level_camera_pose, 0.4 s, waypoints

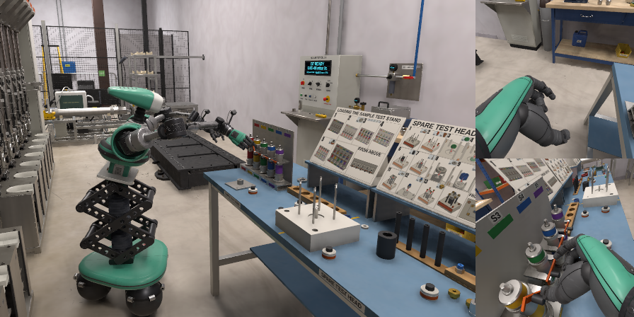R 82 426 1945, 71 64 31, 40 0 -91, 36, tips 15 11 125, 15 82 126, 7 43 74, -10 40 66, -21 39 59. L -116 466 2303, 49 82 -31, -54 0 -84, 41, tips 15 -8 124, 15 -85 126, 6 -43 74, -10 -40 66, -21 -39 59. Base. Camera 1407, 0 25 97, 100 0 0
R521606736571564531540500409036t500500500i500500500m500500500r500500500l500500500 L471616826549582469446500416041t500500500i500500500m500500500r500500500l500500500 B500500500

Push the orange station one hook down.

R517614745571564531540500409037t500499500m500501500r500500499l500501500 Lt501499500i500499500
